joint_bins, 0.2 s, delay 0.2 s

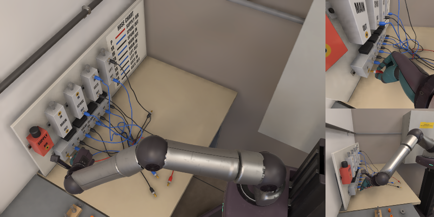R joints -13 75 1 54 114 -60 -9, 764 -8 83, 61 -18 -77, -25 -97 2, 1, tips 13 35 125, 16 58 127, 7 45 64, -10 43 57, -21 42 52. Torso joints 789. Base. Camera 245 507 1280, 16 -57 -80, -96 -27 0

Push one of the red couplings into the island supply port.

124 142 124 98 126 109 121 0 128 128 128 128 128 128 128 128 128 128 128 128 128 128 128 128 128 128 128
